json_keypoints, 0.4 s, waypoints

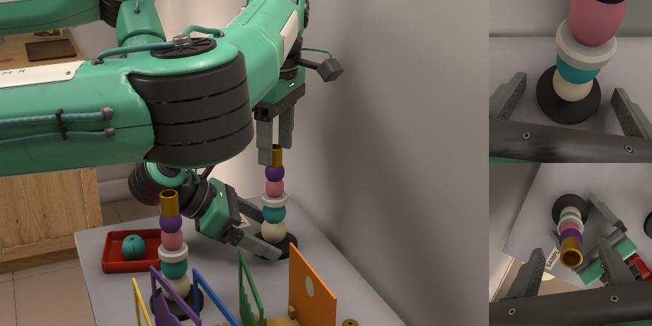R 641 -64 179, -1 0 -100, -71 -71 1, 60. L 629 -62 24, 81 -15 -57, -18 -98 0, 98. Camera 344 -905 590, 25 86 -44, 96 -29 -2
{"right": {"points": [642.6, -63.9, 299.0, 669.6, -35.6, 178.6, 612.8, -92.4, 179.3]}, "left": {"points": [532.3, -43.7, 92.7, 618.5, -119.8, 24.3, 640.2, -3.7, 24.4]}}

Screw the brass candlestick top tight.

{"right": {"points": [643.4, -63.4, 361.4, 670.1, -35.1, 240.9, 613.4, -92.0, 241.8]}, "left": {"points": [481.7, -34.7, 161.7, 567.8, -110.8, 93.3, 589.6, 5.3, 93.4]}}
